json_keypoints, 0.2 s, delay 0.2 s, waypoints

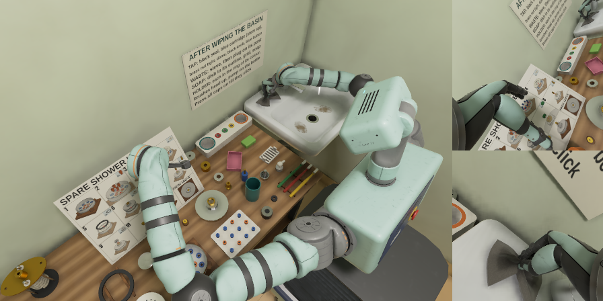R 677 -275 89, 0 0 -100, 99 -17 0, 0, tips 13 32 104, 20 41 105, 5 43 105. L 520 382 314, 0 0 -100, -94 34 0, 81, tips 13 10 103, 18 -89 104, 3 -90 105. Base. Camera 67 517 968, 46 -39 -80, -68 -73 -4
{"right": {"points": [676.2, -274.8, 209.5, 666.7, -273.1, 89.4, 686.4, -276.4, 89.5], "thumb": [12.7, 31.8, 104.3], "index": [20.3, 40.9, 105.1], "middle": [5.4, 42.9, 105.4]}, "left": {"points": [519.7, 382.0, 434.0, 472.2, 399.3, 314.0, 566.8, 364.9, 313.9], "thumb": [12.7, 10.3, 103.3], "index": [17.8, -89.0, 104.3], "middle": [3.4, -89.5, 105.3]}, "base": [0.0, 0.0, 0.000]}

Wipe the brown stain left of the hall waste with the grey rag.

{"right": {"points": [644.1, -277.7, 242.4, 634.4, -277.1, 122.4, 654.3, -278.5, 122.5], "thumb": [22.6, 81.6, 62.4], "index": [10.9, 14.0, 86.7], "middle": [1.4, 17.7, 84.8]}, "left": {"points": [521.1, 382.4, 434.4, 472.8, 398.9, 314.7, 567.1, 364.0, 314.1]}, "base": [0.2, -0.1, 0.001]}
